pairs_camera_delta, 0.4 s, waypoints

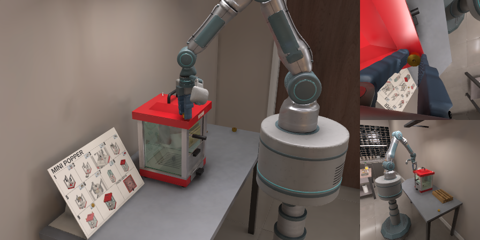R 31 -18 1567, 1 92 39, 48 34 -81, 27. Base. Camera 959, 0 -92 -39

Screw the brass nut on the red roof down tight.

position x=-13 y=+0 z=+0 rotation rx=+0.2 ry=+50.9 rz=+22.6 grip=-27 | base forward=+0 left=+0 turn_left=+0.0
